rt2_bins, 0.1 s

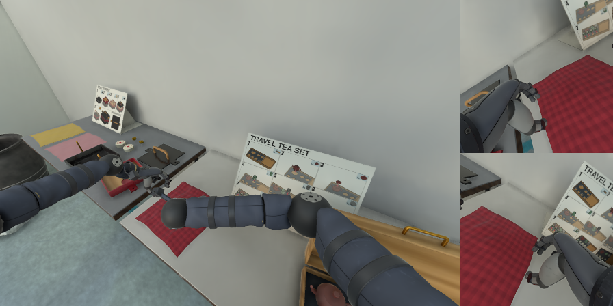R 504 132 83, 11 13 -99, 85 -53 2, 45, tips 15 17 124, 24 77 125, 7 77 125, -10 40 66, -21 39 59. L 632 332 76, -7 -17 -98, -85 53 -3, 46, tips 15 -17 124, 24 -78 125, 7 -77 125, -10 -40 66, -21 -39 60. Base. Camera 138 5 638, 81 4 -59, 5 -100 0

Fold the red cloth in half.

0 130 129 116 128 128 128 133 128 128 128 128 128 128 128 128 128 128 128 128 128 128 128 129 127 117 129 128 129 133 128 128 128 128 128 128 128 128 128 128 128 128 128 128 128 128 128 128
